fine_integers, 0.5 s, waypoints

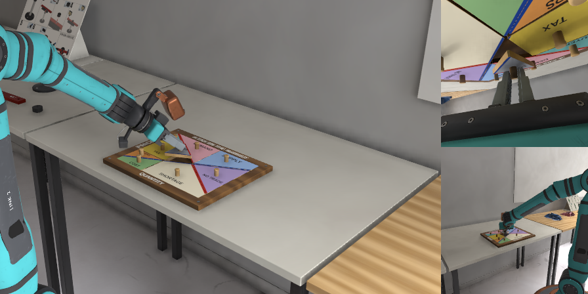R 595 249 59, 75 -12 -65, 16 99 0, 12. Base. Camera -124 -1105 776, 48 76 -43, 85 -53 1
59535,24905,5874,1798,22711,-786,1244,0,0,0

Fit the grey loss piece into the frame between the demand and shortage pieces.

59658,24786,5052,1842,22739,-854,0,-5,3,-1
